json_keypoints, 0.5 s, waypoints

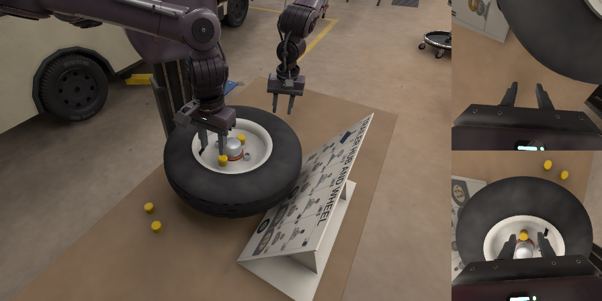R 462 -47 214, 1 0 -100, -84 -55 -1, 44. L 343 261 146, 0 -1 -100, -65 -76 0, 38. Base. Camera 899 -212 664, -64 29 -71, 45 89 -4
{"right": {"points": [461.1, -47.5, 334.3, 488.6, -29.6, 214.4, 434.9, -65.0, 214.1]}, "left": {"points": [343.0, 261.5, 265.9, 324.6, 238.3, 146.1, 362.3, 282.8, 145.8]}, "base": [0.0, 0.0, 0.000]}

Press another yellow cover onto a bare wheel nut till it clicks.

{"right": {"points": [477.7, -181.2, 352.0, 504.8, -160.0, 232.2, 452.1, -202.3, 231.9]}, "left": {"points": [343.2, 260.3, 266.1, 324.8, 237.2, 146.2, 362.4, 281.7, 146.0]}, "base": [0.1, 0.0, 0.000]}
